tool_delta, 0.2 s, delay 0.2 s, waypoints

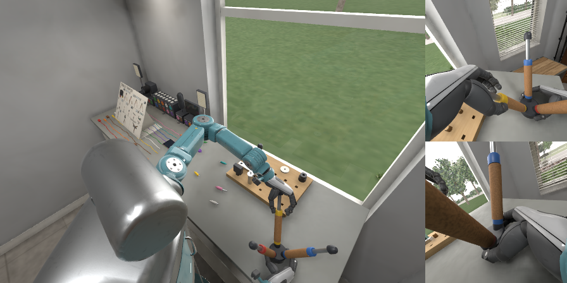R 201 845 304, 5 37 93, 100 0 -6, 60, tips 15 9 124, 24 85 126, 7 84 125. L 214 698 400, -6 88 -46, -100 -1 9, 34, tips 15 -21 125, 24 -70 125, 6 -70 125. Base. Camera 863, -4 65 76, 100 6 0

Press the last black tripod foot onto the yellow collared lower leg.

R500500502500500500485t502514499i499494500m500493499 L498501455502499500493t499493499i500500500m500500501 B500500500
